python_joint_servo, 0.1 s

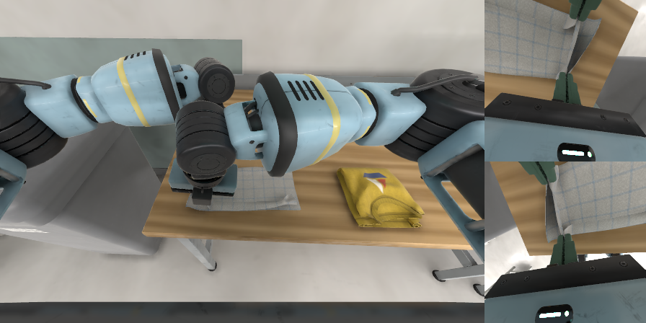R joints 128 6 -91 109 84 -80 103, 407 85 61, 14 19 -97, 1 -98 -19, 2. L joints 127 18 -92 86 100 -102 -111, 511 90 59, -19 17 -97, -1 99 17, 2. Torso joints 311. Base. Head 0 50. Camera 221 0 407, 64 0 -77, 0 -100 0
right.servo_j([2.234, 0.113, -1.586, 1.898, 1.463, -1.388, 1.805])
right.gripper.move(0.002)
left.servo_j([2.209, 0.320, -1.605, 1.497, 1.741, -1.787, -1.929])
left.gripper.move(0.002)
torso.move(0.311)
base.move(0.000, 0.000, 0.000)
head.move(0.000, 0.871)

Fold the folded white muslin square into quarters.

right.servo_j([2.233, 0.238, -1.552, 2.004, 1.462, -1.323, 1.800])
right.gripper.move(0.000)
left.servo_j([2.304, 0.209, -1.704, 1.408, 1.825, -1.795, -1.920])
left.gripper.move(0.000)
torso.move(0.313)
